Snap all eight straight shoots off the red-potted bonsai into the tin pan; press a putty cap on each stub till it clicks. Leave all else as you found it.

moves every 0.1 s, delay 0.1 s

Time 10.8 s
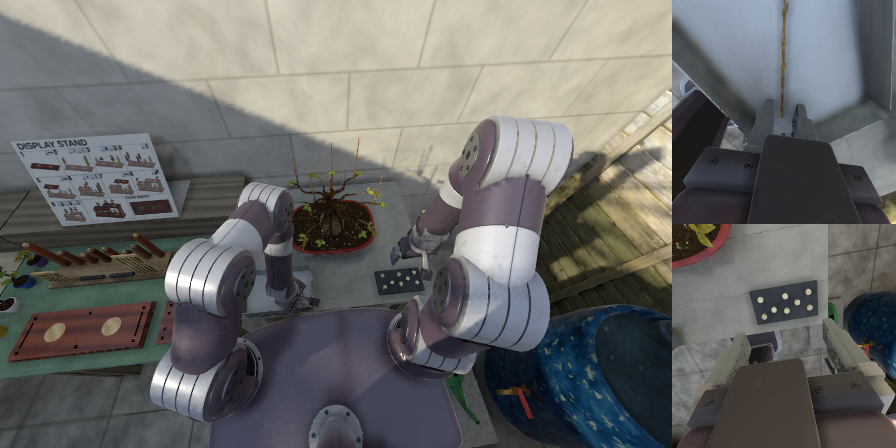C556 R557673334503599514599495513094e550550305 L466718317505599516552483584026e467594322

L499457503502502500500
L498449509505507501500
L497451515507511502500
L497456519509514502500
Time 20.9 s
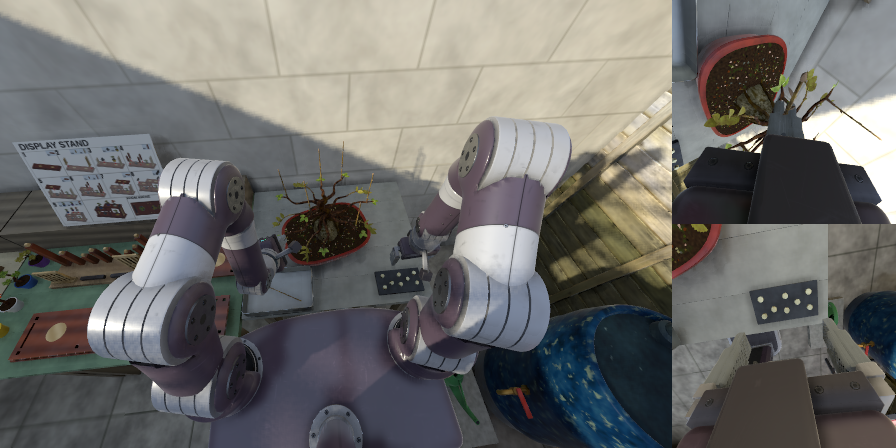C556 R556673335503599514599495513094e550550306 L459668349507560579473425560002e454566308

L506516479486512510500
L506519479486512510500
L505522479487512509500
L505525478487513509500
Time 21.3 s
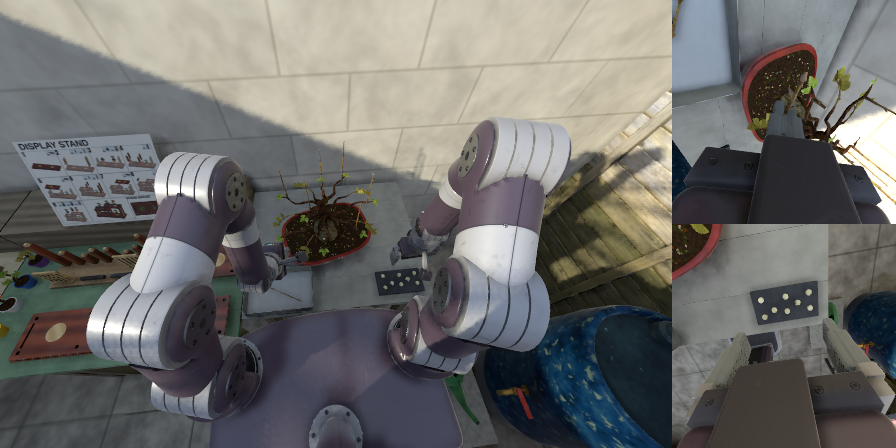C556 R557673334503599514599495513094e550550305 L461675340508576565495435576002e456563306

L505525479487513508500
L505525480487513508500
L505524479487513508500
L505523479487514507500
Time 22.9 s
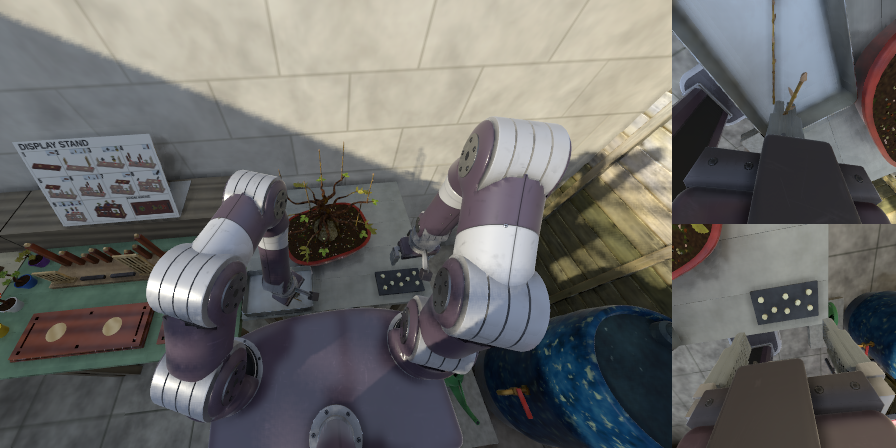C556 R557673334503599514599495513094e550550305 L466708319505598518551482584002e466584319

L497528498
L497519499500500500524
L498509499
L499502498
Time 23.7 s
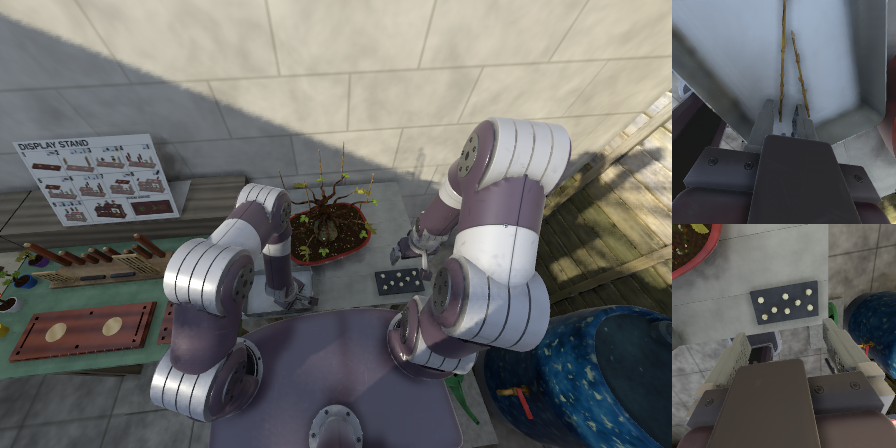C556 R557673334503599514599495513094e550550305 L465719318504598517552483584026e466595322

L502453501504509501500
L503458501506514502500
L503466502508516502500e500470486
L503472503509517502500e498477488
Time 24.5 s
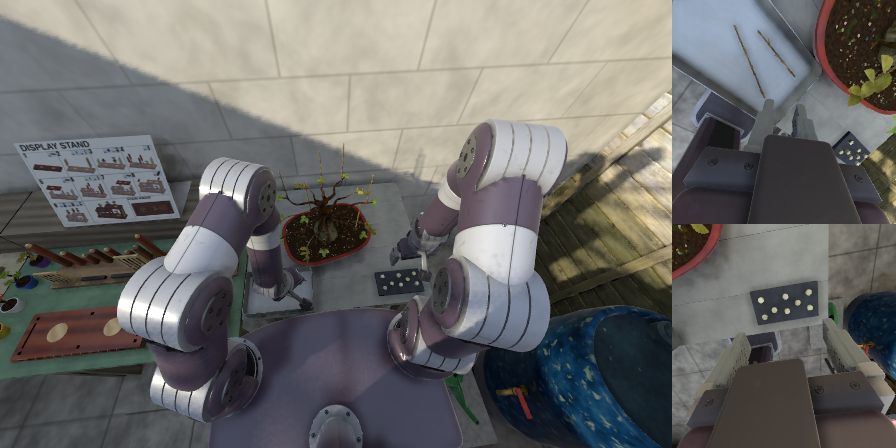C556 R557675334503599514599495513094e550551306 L468692321509594533578473557026e465569310

L504474510510516504500
L505474512510516504500
L505474515510516505500
L505474517510515506500
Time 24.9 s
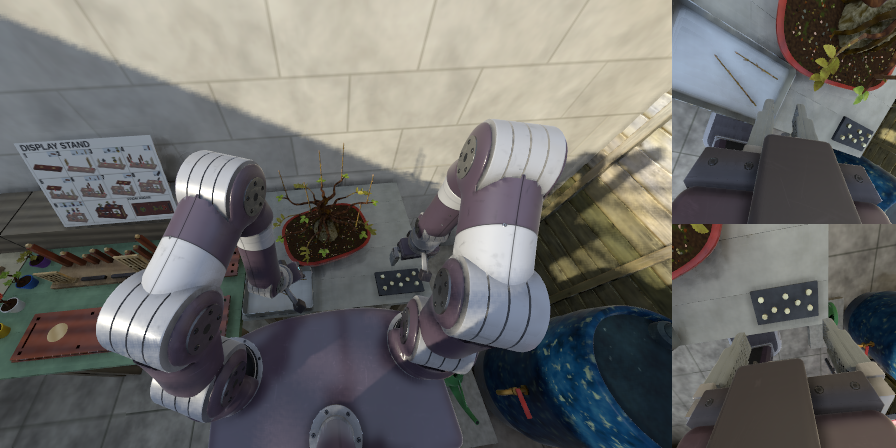C556 R557675334503599514599495513094e550551306 L470681325513589543590471533026e463561304

L505474519510514506500
L506473521511514506500
L506473523511514506500
L506473525511514507500
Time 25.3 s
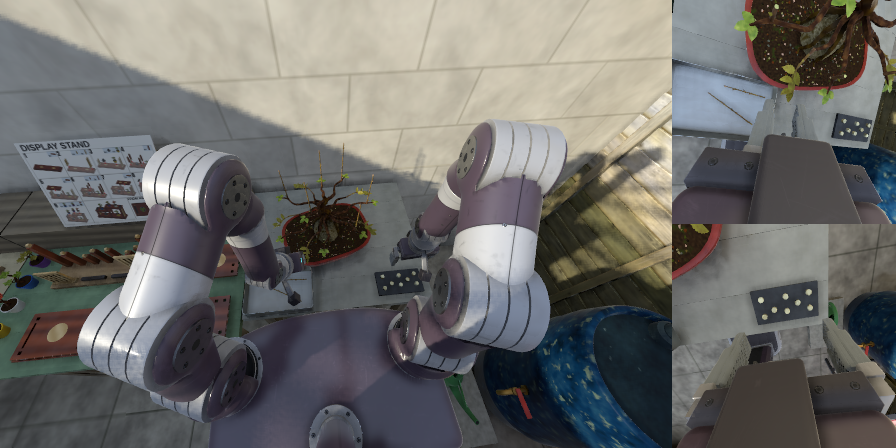C556 R557675334503599514599495513094e550551306 L472670333515583553597477509026e461553298

L506473527511513508500
L506472528511513508500
L506472530512512508500
L506474530512511508500
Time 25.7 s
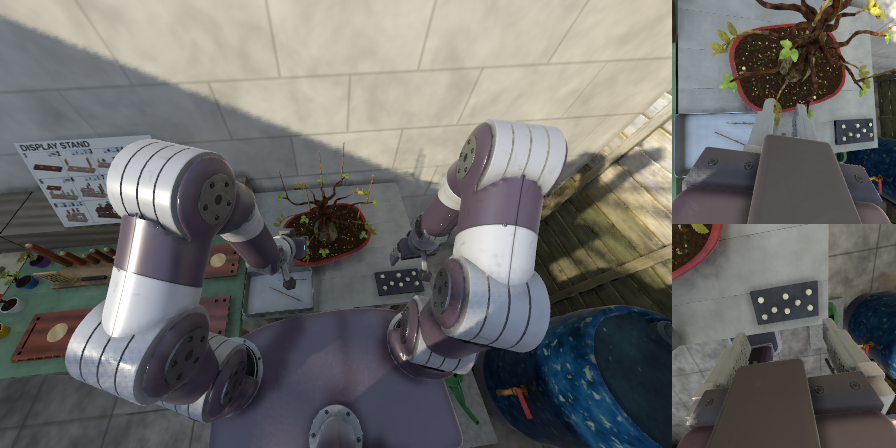C556 R557675334503599514599495513094e550551306 L475659344518576562598488487026e459548292

L507479532511509506500
L507485530509506504500
L505492520
hold
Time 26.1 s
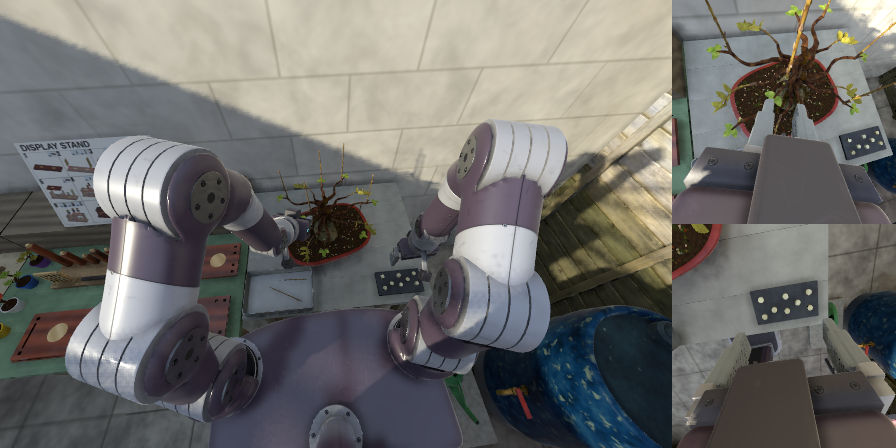C556 R557675334503599514599495513094e550551306 L478650357520568571596500473026e459547292

L500499500501500500500
L499499498
hold
hold
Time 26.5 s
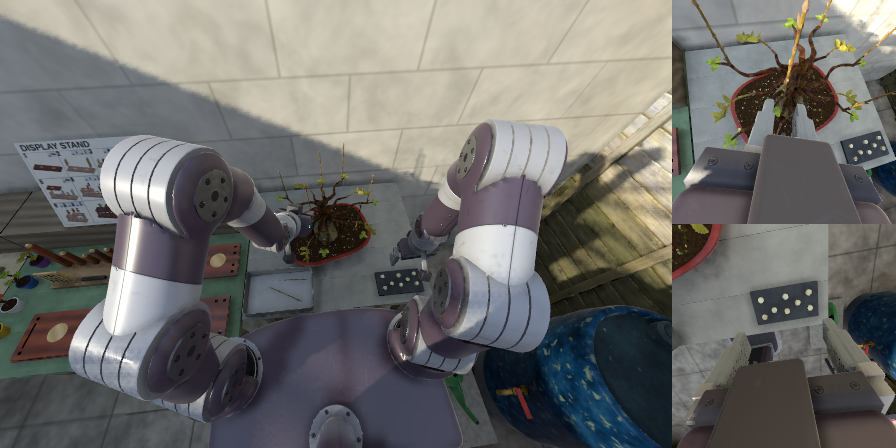C556 R557675334503599514599495513094e550551306 L478649359520567572596501472026e459547293

hold
L503501514
L507503528500500500492
L508503530
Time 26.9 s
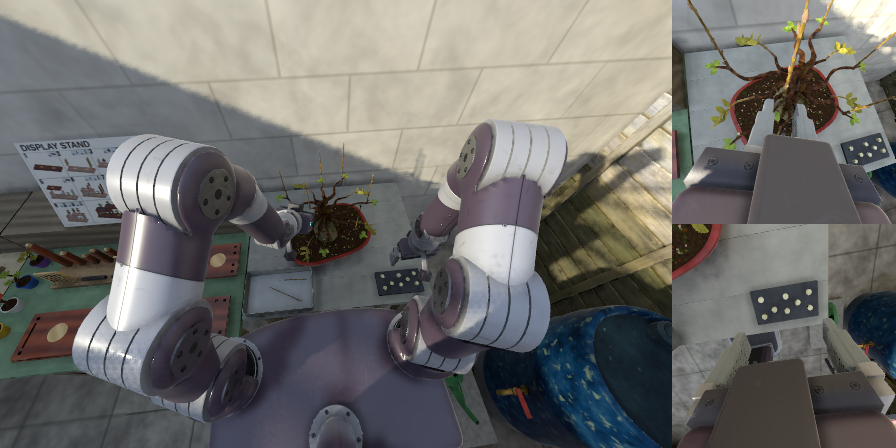C556 R557674335503599514599495513094e550551306 L479650363520567572596501472026e460548294

L506501522
L503500511
hold
L499498499
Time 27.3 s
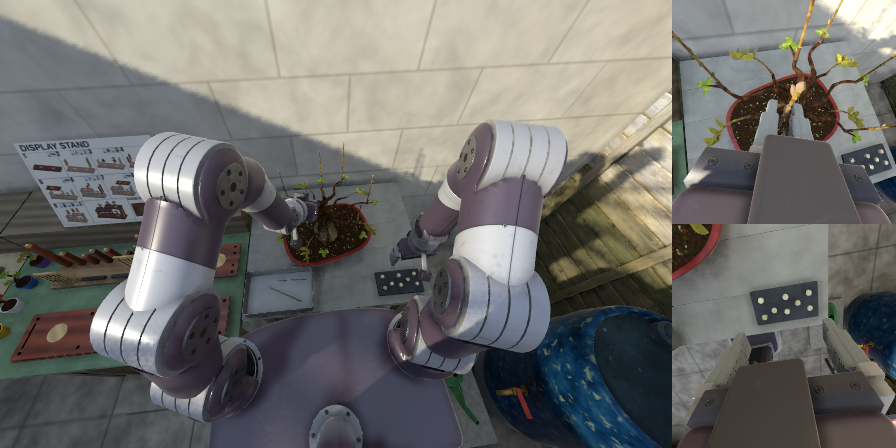C556 R557675334503599514599495513094e550551305 L482651371520567572596501472018e461551299

L499498499500500499482
hold
hold
hold
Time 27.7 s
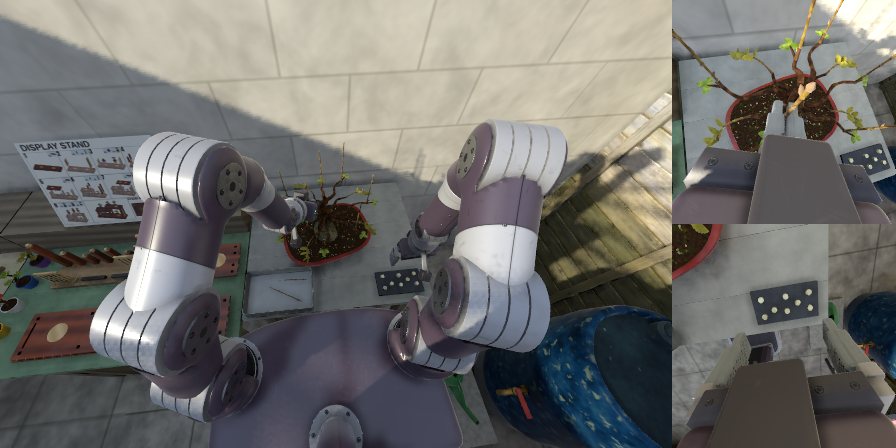C556 R557675334503599514599495513094e550551306 L482651371521567571596500473006e461551299

L499499499500499499500
L498499499499494495500
L496500500498489490500
L495500500497486487500
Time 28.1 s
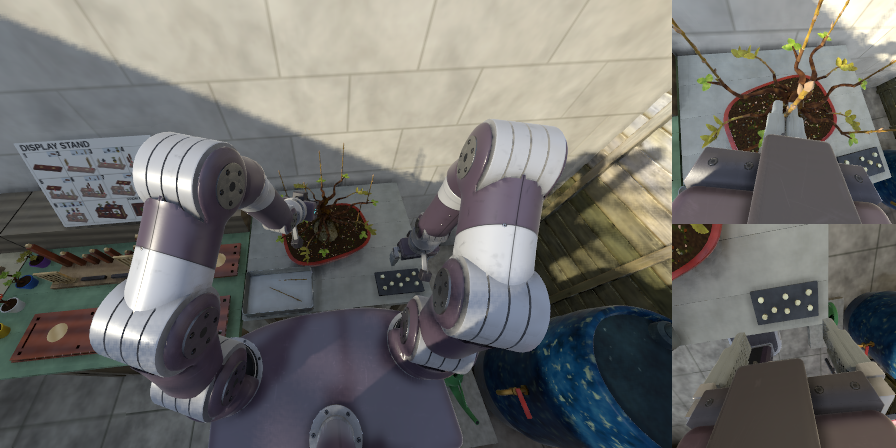C556 R557675334503599514599495513094e550551306 L481651371520567572597495478006e461551299

L494500500496486486500
L494500499496486486500
L494500500497486486500
L493500500497486486500
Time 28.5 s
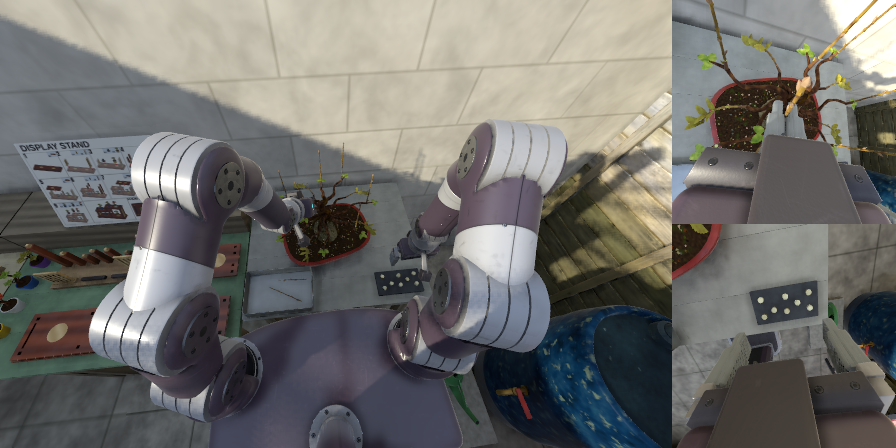C556 R556675334503599514599495513094e550551306 L479651372519567572597474498006e460551300

L493500499497486486500
L492500499497485487500
L492500499497485487500
L492501499497485486500
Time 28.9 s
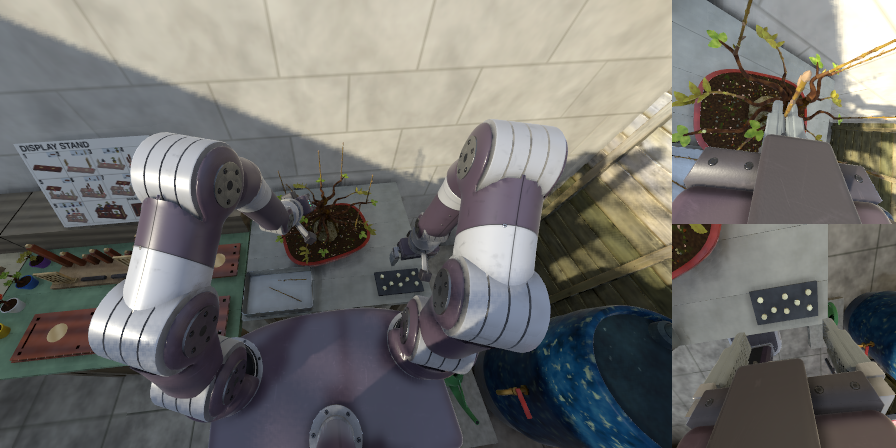C556 R556675334503599514599495513094e549551306 L478651372518567572588457519006e459552300

L491501499497486486500
L491501499497486486500
L491502498496486486500
L495501498497486486500
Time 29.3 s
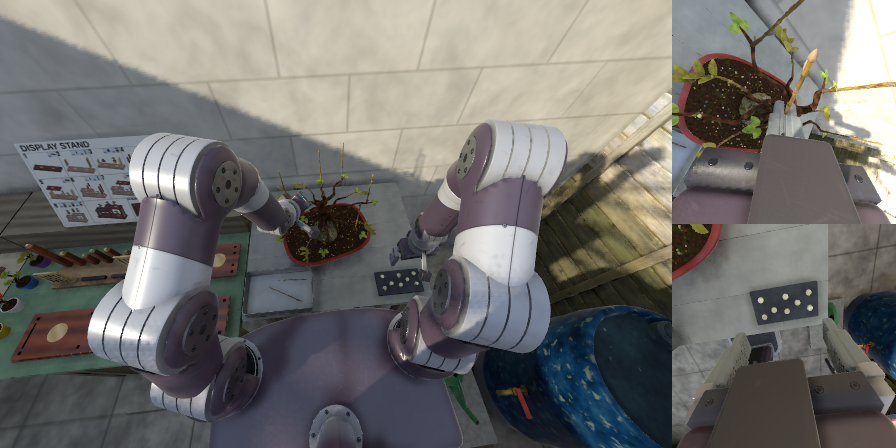C556 R556674334503599514599495513094e550551306 L476652372517567573572441537003e459552300

L497501497497486486500
L498501497497486486500
L497501497498487487500
L497500498499492492500
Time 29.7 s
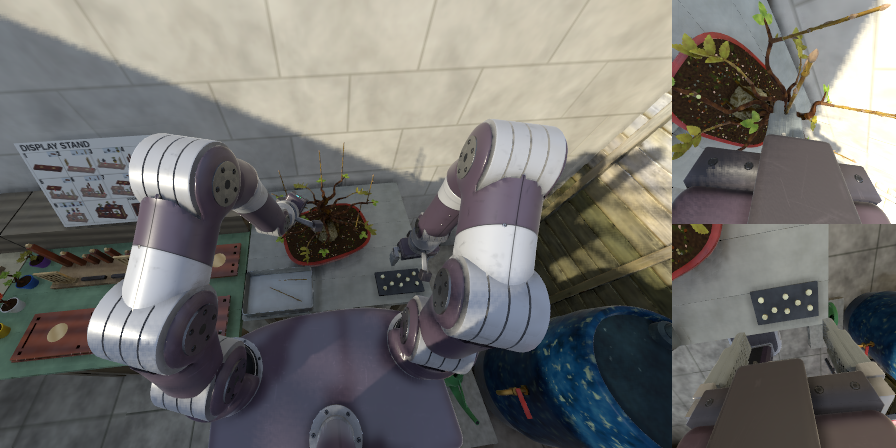C556 R556675334503599514599495513094e550551306 L474653371516567573550431553002e458552301

hold
hold
L500499499500500500500
L499500495499500500500
L495500479495500501500
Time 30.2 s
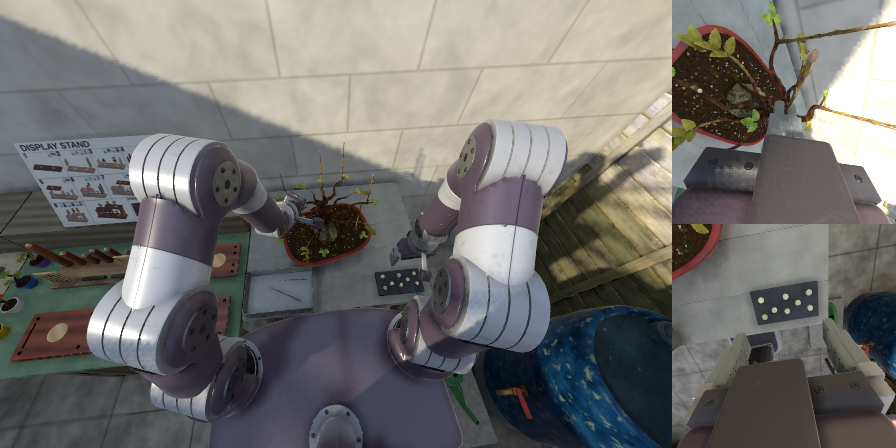C556 R557675334503599514599495513094e550551306 L474653371516567573544429555002e458552301

L491502461490500502500
L489513451486500503500
L489525449483500503500
L491535452481500504500
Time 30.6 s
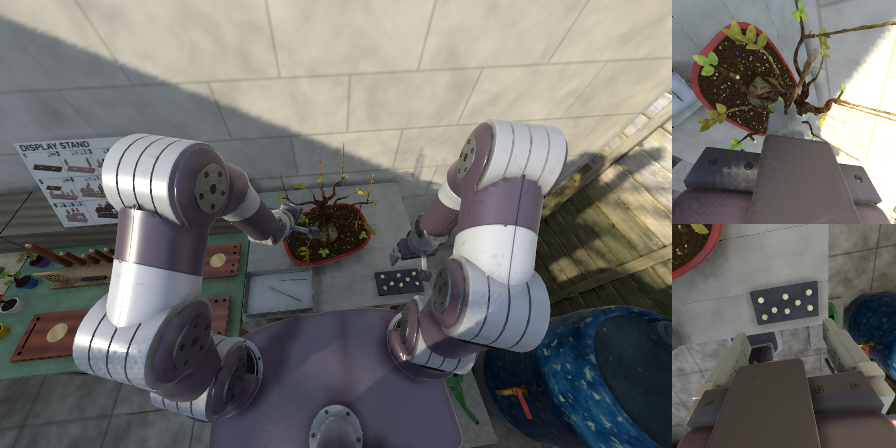C556 R557675334503599514599495513094e550551306 L471655358514575564545437563002e457549295

L492540455482500504500
L493543458483500504500
L494545460484501503500
L495546463485501503500
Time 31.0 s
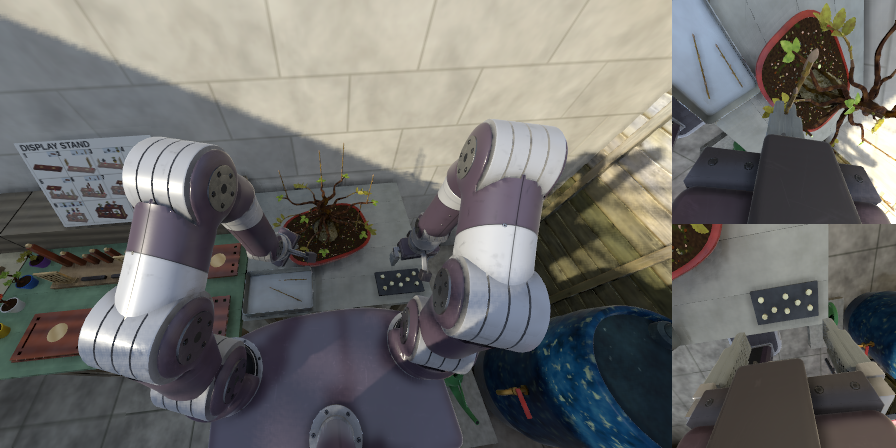C556 R557675334503599514599495513094e550551306 L467672340509589544548457577002e458553300

L495546465487501503500
L495547467488501502500
L495547470489501502500
L496546478492500502500
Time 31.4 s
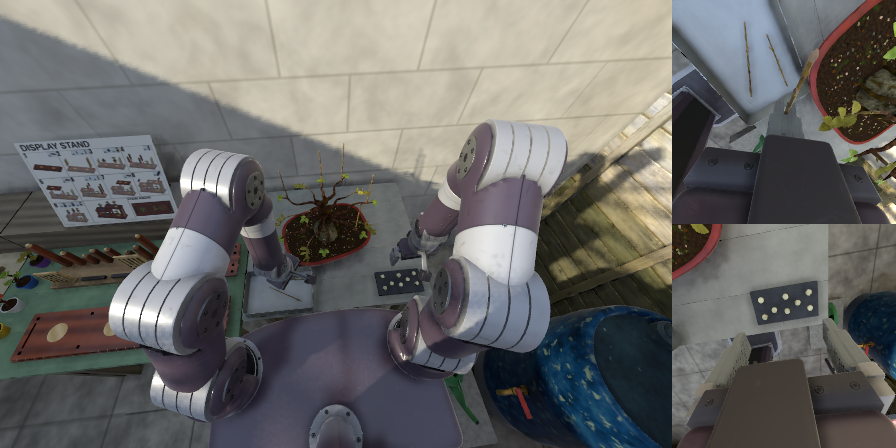C556 R557675334503599514599495513094e550551306 L465692326506597525551476583002e462567311

Re500500499 L498540487496500501500e506542522
L499524493
L499508497
L499500499500500500500
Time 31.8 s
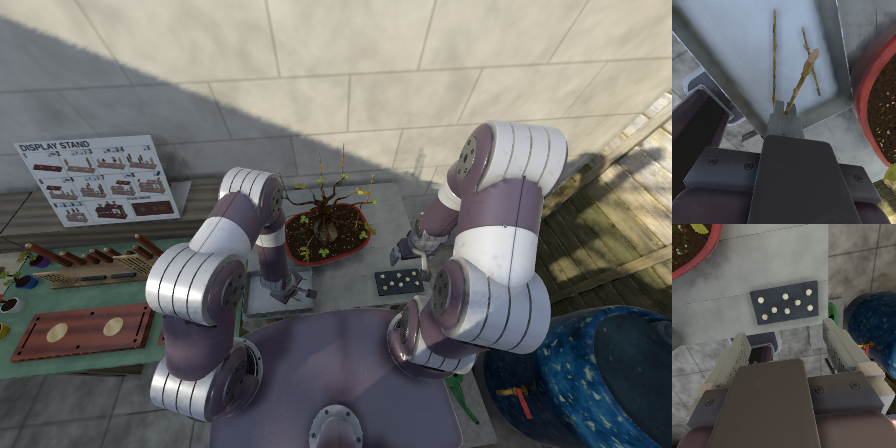C556 R557675334503599514599495513094e550551305 L464708320504598517551483584002e464583319

hold
hold
hold
L500499499
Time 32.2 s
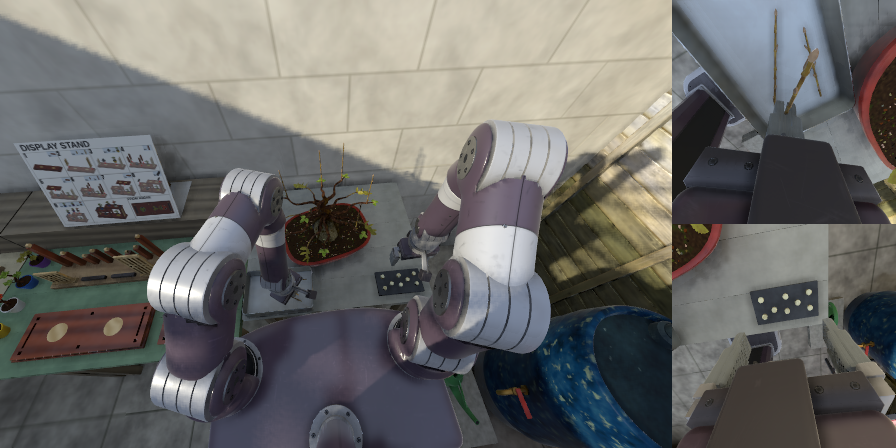C556 R557674334503599514599495513094e550551306 L464708320504598517551483584002e464583320

L500508499
L499524499
L498531499
L498526499
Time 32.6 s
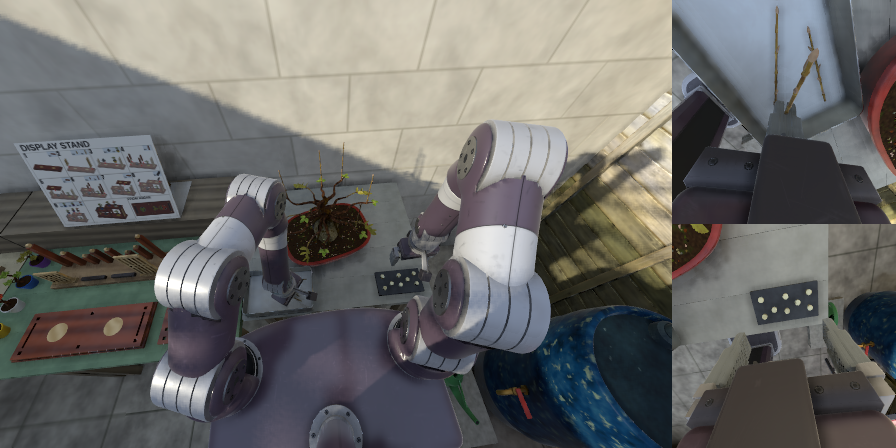C556 R557674334503599514599495513094e550551306 L464715320504599517551484584002e464588321

L499515499501500500524
L500506499
hold
L500499499
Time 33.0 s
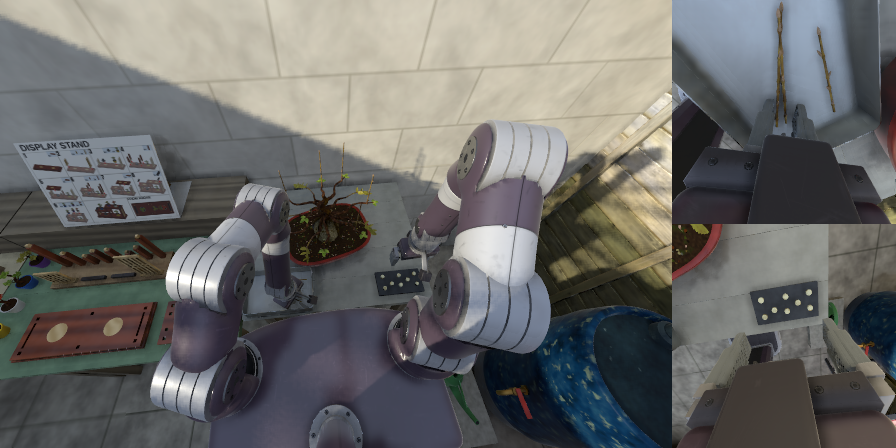C556 R557674334503599514599495513094e550551305 L464721320504598517551483584026e465596323

L500487499500501500500
L501464500501503500500
L504452501503507500500
L507456501505513501500
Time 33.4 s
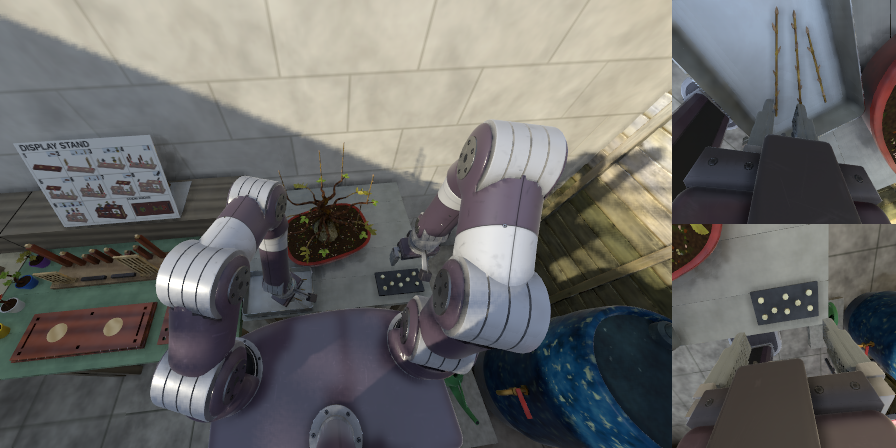C556 R557675334503599514599495513094e550551305 L465711320504598519554482582026e464590321

L510465502507517501500
L511471503508518501500
L511475504508519502500
L511477504508519502500
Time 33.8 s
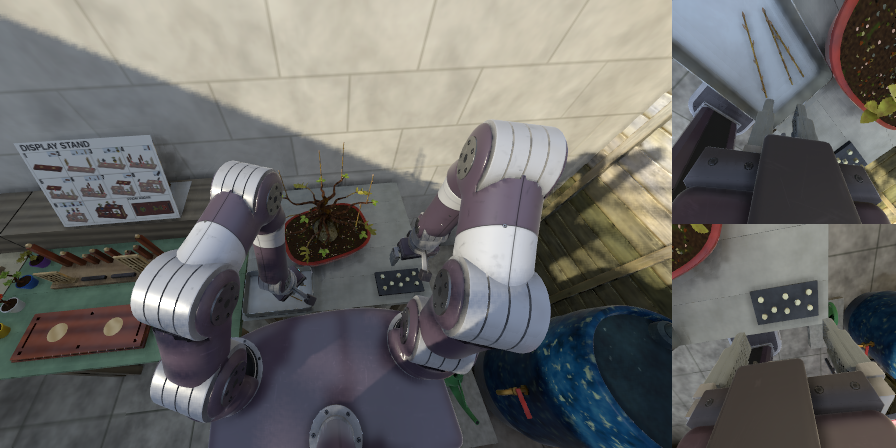C556 R557674334503599514599495513094e550551306 L469697321508596527572476565026e466575314

L513477505508518502500
L514476506508518502500
L516476508508518502500
L518476510509518502500
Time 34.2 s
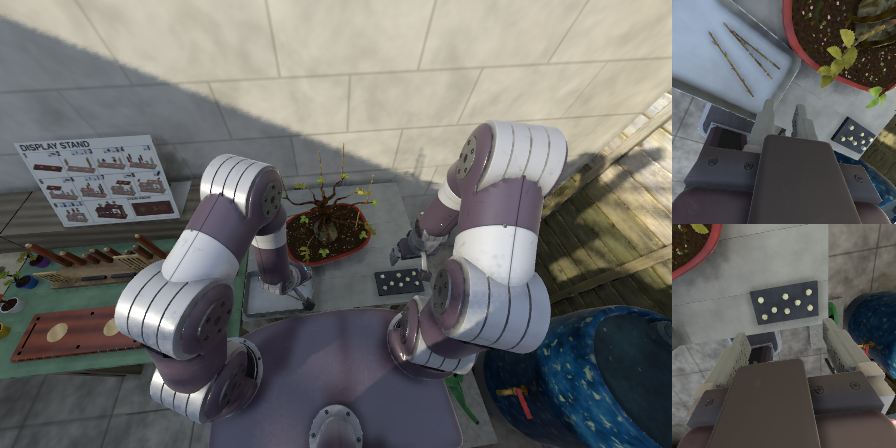C556 R557674334503599514599495513094e550551306 L474687324513593535587472541026e468566308

L521476513509518502500
L525476517508518503500
L527478519508518503500
L526481520509518503500
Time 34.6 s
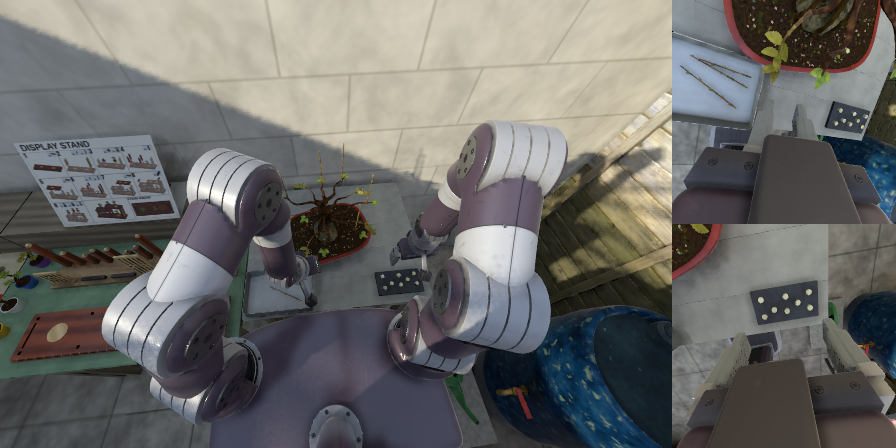C556 R557674334503599514599495513094e550551306 L484678330519589542595473514026e470559301

L525484519510517503500
L523487518510516503500
L522489517511516503500
L520490516511516503500
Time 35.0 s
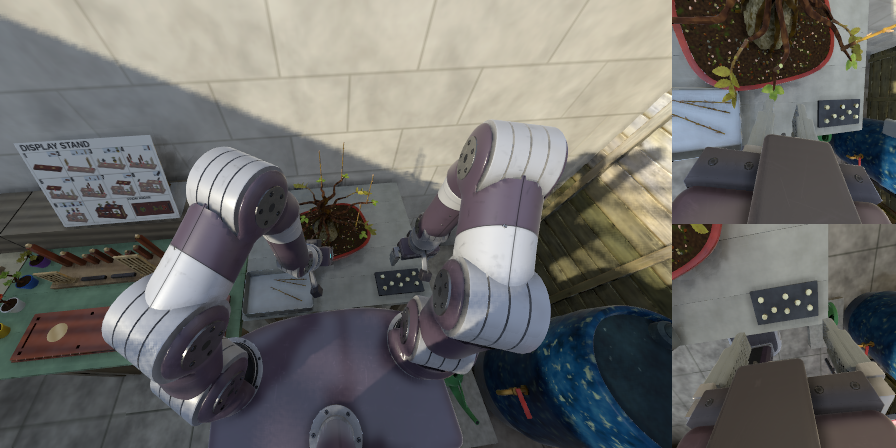C556 R557674334503599514599495513094e550551306 L494671338526583549597478487026e472556298

L520491515512516504500
L519492515512516504500
L519493515512515504500
L519493515513515504500
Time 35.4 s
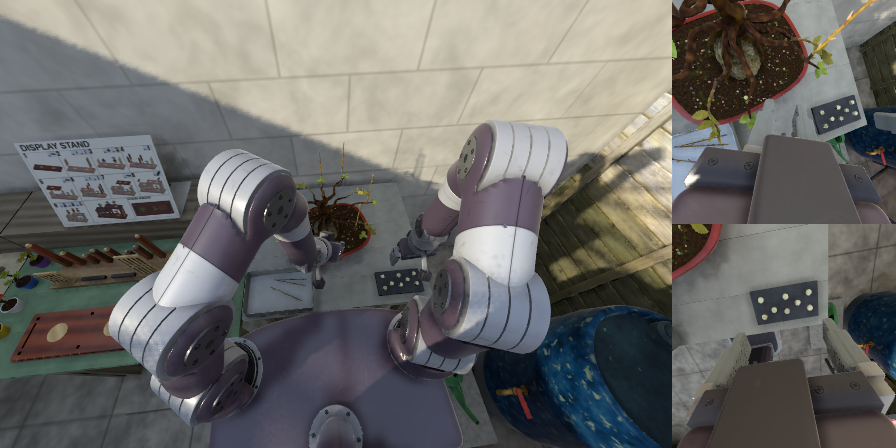C556 R557674334503599514599495513094e550551306 L503668345533576555592488462026e474557299

L519493518513512504500
L520493522511509502500
L516495519508505500500
L508498509
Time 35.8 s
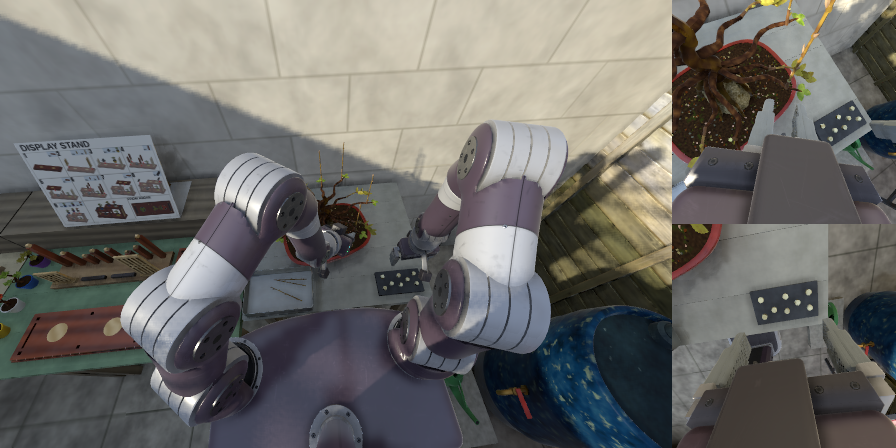C556 R557674334503599514599495513094e550551306 L511666353539568562584500446026e477560300

L501499501
hold
hold
L499499499
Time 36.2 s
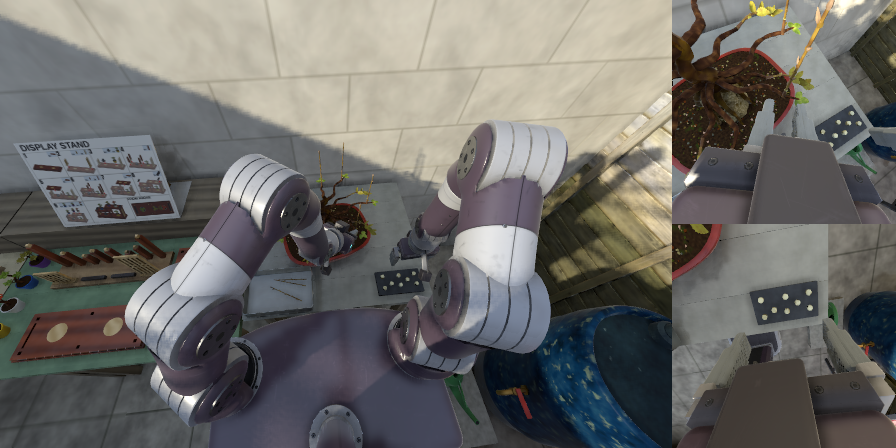C556 R556674334503599514599495513094e550551306 L513666354540567563584500446026e478561301

L501500501
L508501512500501500500
L515503523500501500492
L515502524
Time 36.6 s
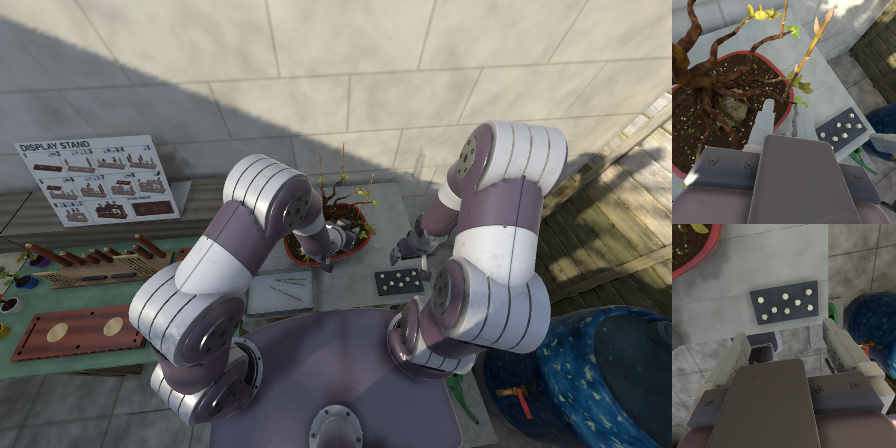C556 R557674334503599514599495513094e550551306 L515666358540567562584500445026e479562302

L512501518
L506499509
L501499502
L499499499
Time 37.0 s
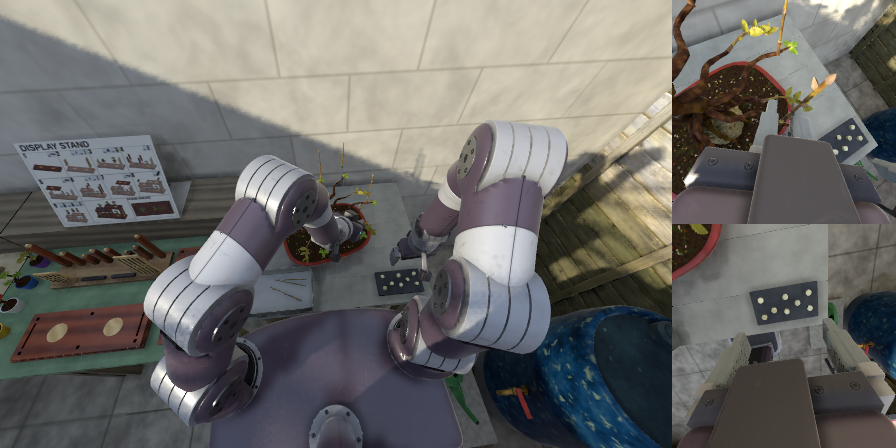C556 R556675334503599514599495513094e550551305 L519667364540567562584500445018e480565305

L499499499501500500482
hold
hold
hold
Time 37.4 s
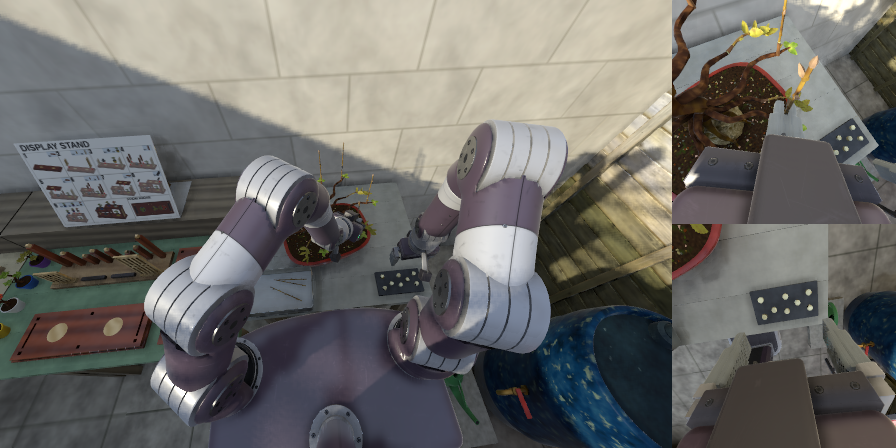C556 R556675334503599514599495513094e550551306 L519667364540567563584501445003e480565305

L499499499499499499500
L497499500497494495500
L496499501494489490500
L495500501493486488500
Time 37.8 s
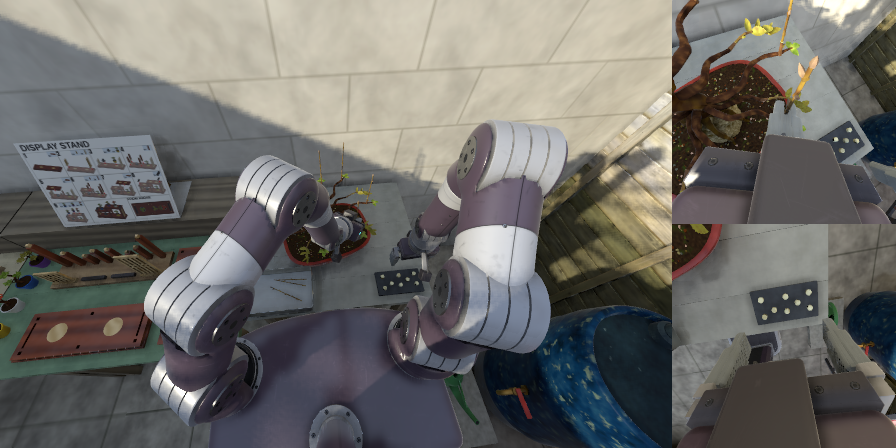C556 R556675334503599514599495513094e550551306 L519667365540567563586495450002e480565305

L494500502493486488500
L493500502493486488500
L493500502492485488500
L492500502492485488500
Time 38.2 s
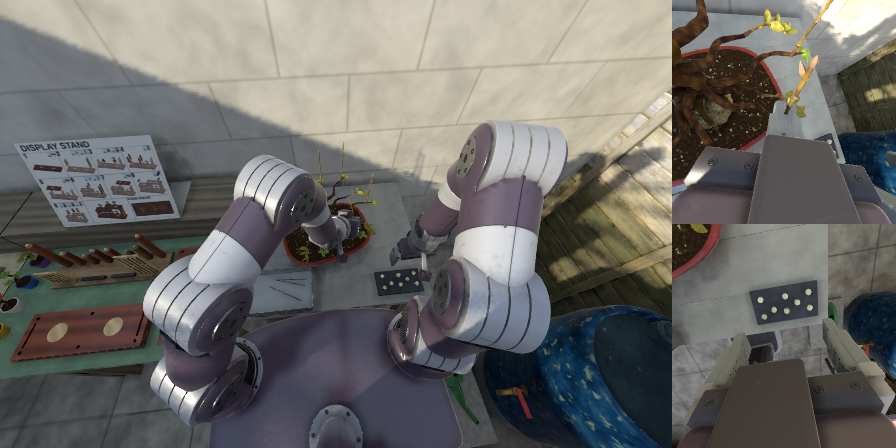C556 R556675334503599514599495513094e550551306 L518667365540566563591474469002e479566306

L492500502493485488500
L492501502493486488500
L495501500493486488500
L496501500493486488500
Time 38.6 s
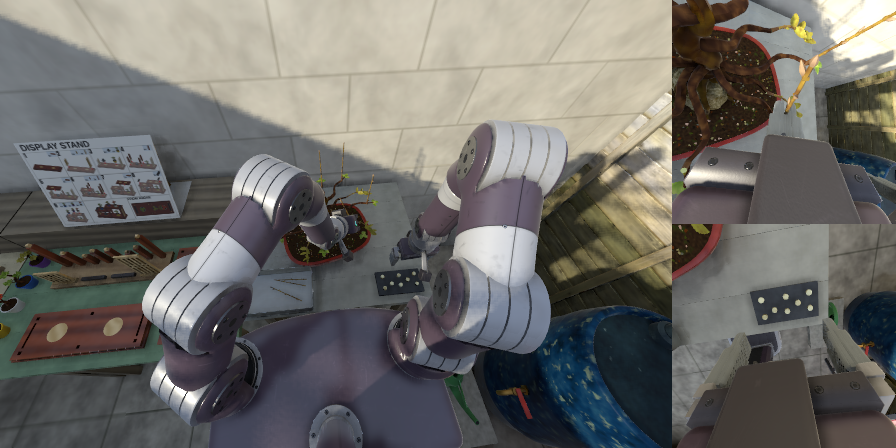C556 R557674334503599514599495513094e550551305 L515668366539567564590456492002e479566306

L496500499493486488500
L496500499493486487500
L495500499493486487500
L495501499493487487500
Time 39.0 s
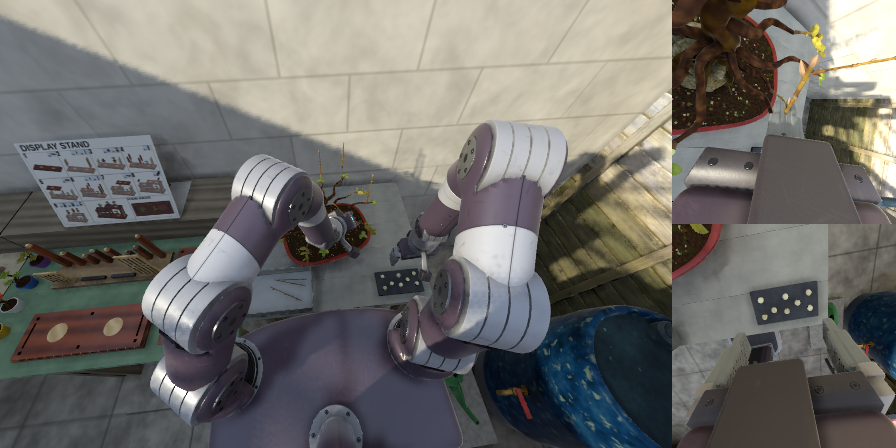C556 R556675334503599514599495513094e550551306 L514668366538567564580441515002e478566307

L495501499493487488500
L496502499493486488500
L496502498494487488500
L497500498496492492500
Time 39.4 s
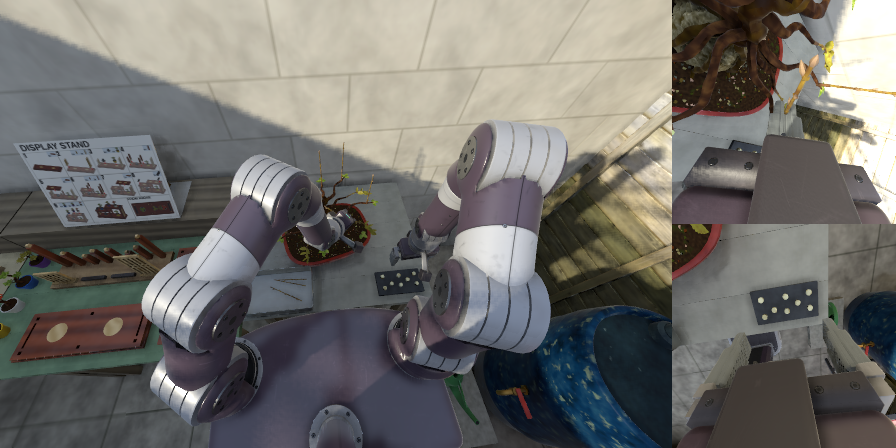C556 R556675334503599514599495513094e550551305 L512669367537567565563431536002e478567307

hold
hold
hold
L490494483497500502500
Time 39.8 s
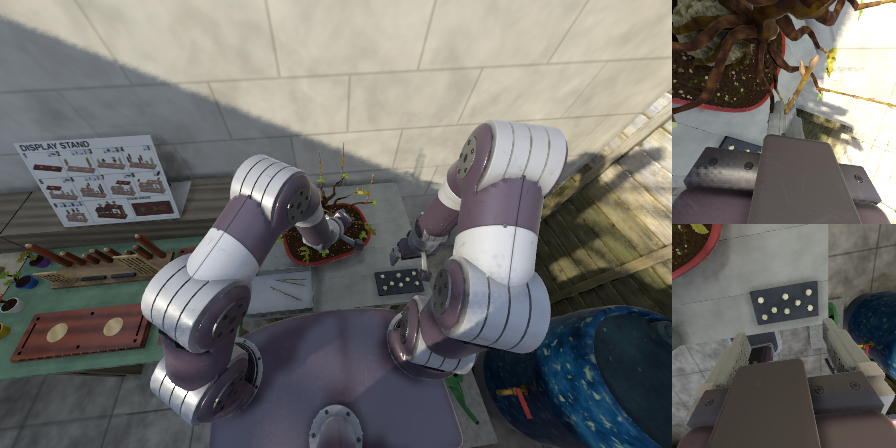C556 R556675334503599514599495513094e550551305 L512669366537567565558429540002e478567307

L479490466494499504500
L472494456491499505500
L470503454489499506500
L468510454488499507500
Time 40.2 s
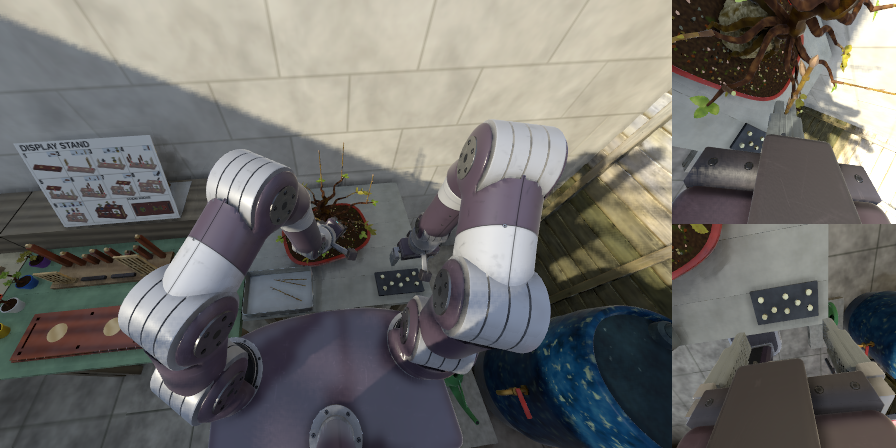C556 R556674334503599514599495513094e550551306 L503667353533574558561436547002e474560302

L467514456487498508500
L466519459485497508500
L466524461485496507500
L465529465485495507500
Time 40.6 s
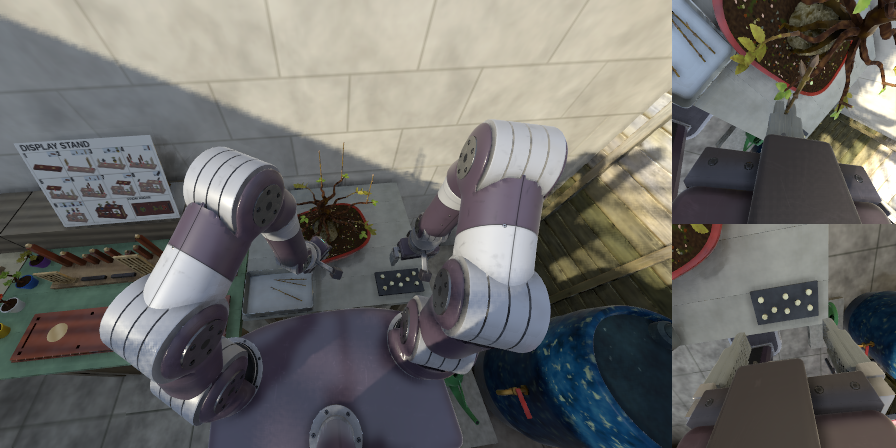C556 R556675334503599514599495513094e550551306 L490674336523587544565453559002e471556299

L464532469486493507500
L464535473487492506500
L465536475489491505500
L466537478490490504500
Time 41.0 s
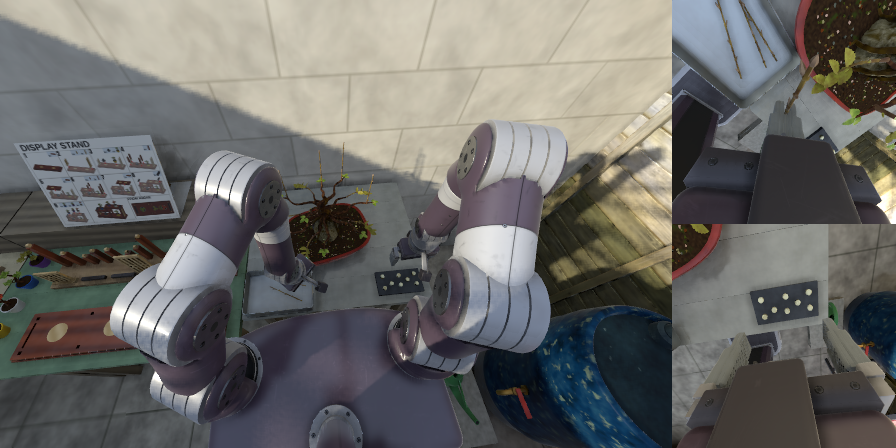C556 R556674334503599514599495513094e550551306 L475688324512595528562471573002e468563306

Re500500499 L468537481491489503500e488535528
L476538486494492502500e491539526
L486535491497495502500e496538520
L494522495
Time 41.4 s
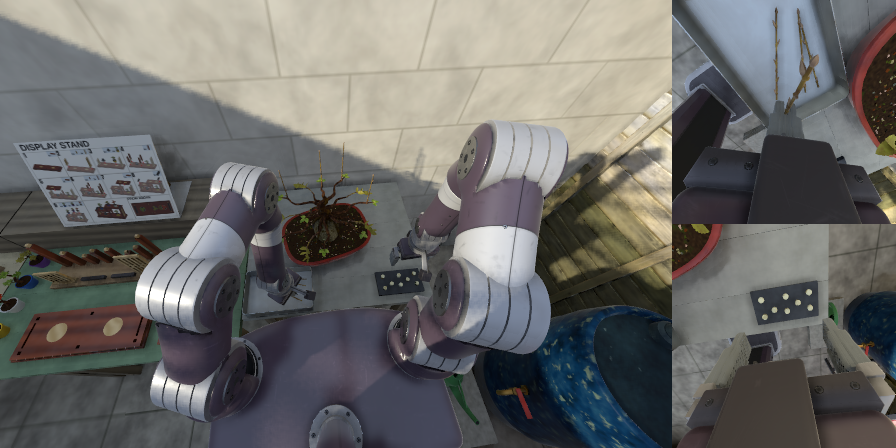C556 R557674334503599514599495513094e550551305 L464704318505598518553482583002e464577317

L498507498500499500500
hold
hold
L500516499
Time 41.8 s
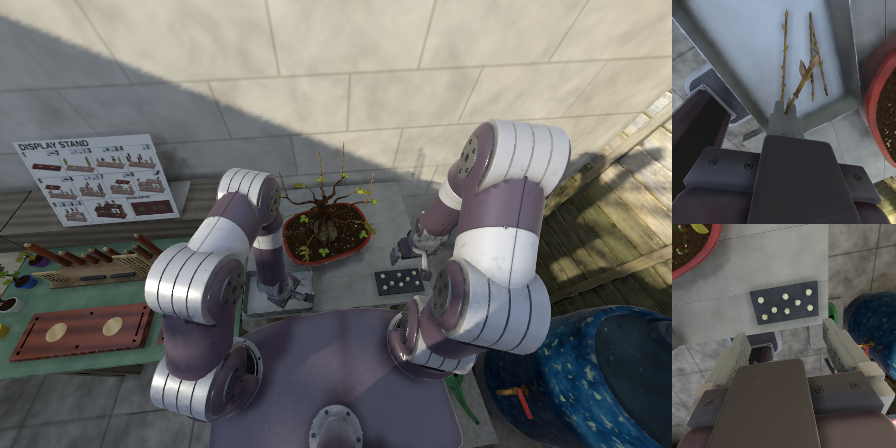C556 R557674334503599514599495513094e550551305 L463707317504598517551483584002e463583320

L500531500500499500500
L499531500
L499521499500500500524
L499510498
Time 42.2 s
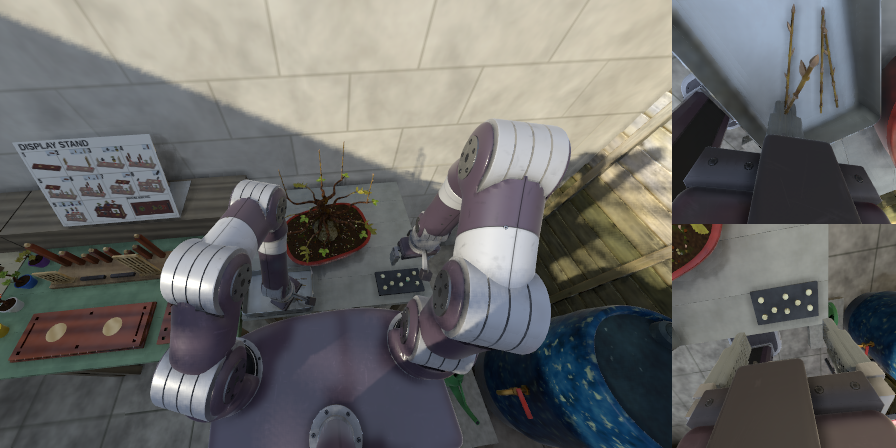C556 R557674334503599514599495513094e550551305 L463718317504598517551483585002e464593322

L500503498
hold
L500496500
L499477501501500500500
